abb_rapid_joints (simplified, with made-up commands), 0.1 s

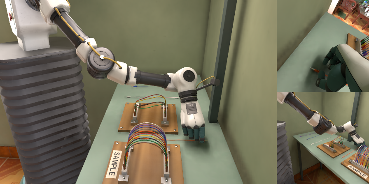R joints 17 44 51 3 -77 116, 328 -729 3, 18 -14 -97, -63 -78 -1, 8, tips 18 30 106, 18 63 108, 7 43 74, -10 40 66, -21 39 59. Torso joints 366. Base. Camera -226 -1154 513, 51 74 -44, 82 -57 -1
MoveAbsJ [17.5,44.1,50.7,3.5,-77.0,116.1], v10, fine, tool0;
g_MoveTo 8.1;
Set_thumb [17.5,30.3,106.5];
Set_index [17.6,63.4,108.0];
Set_middle [6.6,43.4,74.3];
Set_ring [-10.1,40.4,66.0];
Set_little [-21.1,39.4,59.2];
Set_torso [365.6];
Set_base [0.0,0.0,0.0];

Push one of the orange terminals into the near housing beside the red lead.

MoveAbsJ [22.4,41.5,42.2,-1.0,-72.1,115.0], v400, fine, tool0;
g_MoveTo 7.9;
Set_thumb [17.5,30.9,106.9];
Set_index [18.2,63.5,107.4];
Set_middle [6.5,43.5,74.5];
Set_ring [-10.2,40.6,65.2];
Set_little [-21.7,39.5,58.7];
